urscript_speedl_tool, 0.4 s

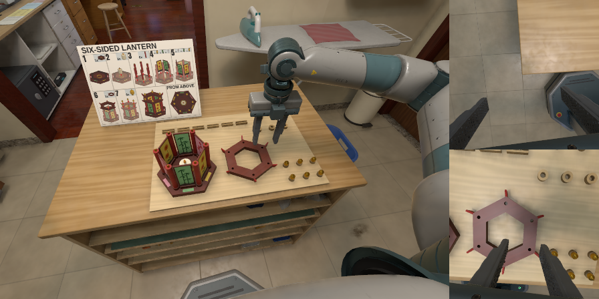R 130 466 425, 0 100 0, 100 0 9, 55. L -516 350 158, 0 100 0, 97 0 25, 128. Base. Head -14 50. Camera 579, 0 77 64, 100 0 0

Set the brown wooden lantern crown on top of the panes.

speedl(in_tool([0.004, 0.012, 0.070, 0.00, -0.01, -0.14]), a=5) # right
rq_move(146) # right
speedl(in_tool([0.000, 0.000, 0.000, 0.00, 0.00, 0.00]), a=5) # left
rq_move(0) # left
set_base([0.000, 0.000, 0.000])
set_head([0.00, 0.00])
